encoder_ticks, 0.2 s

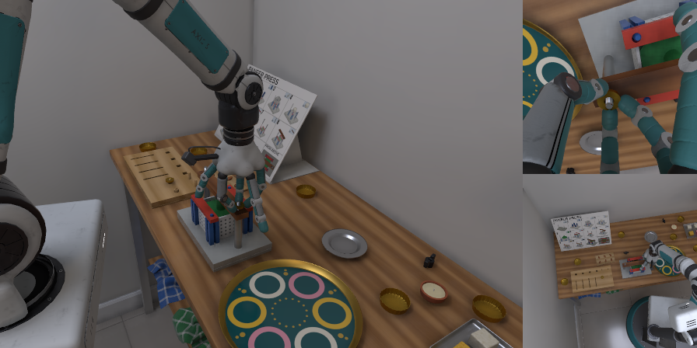R joints -31 12 122 1 46 -5, 427 227 965, 0 1 -100, 81 59 1, 18, tips 0 -16 147, 89 -29 145, 10 13 147, -11 15 146, -95 -31 143. Torso joints 665. Base. Camera 282 -432 1416, 25 84 -49, 96 -27 3
1693,2182,3437,2059,2569,1988,18,0,-16,147,89,-29,145,10,13,147,-11,15,146,-95,-31,143,665,0,0,2048

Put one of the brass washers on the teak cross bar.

1692,2183,3437,2059,2569,1988,5,0,-15,146,89,-29,145,9,12,147,-10,15,146,-96,-31,143,665,0,0,2048
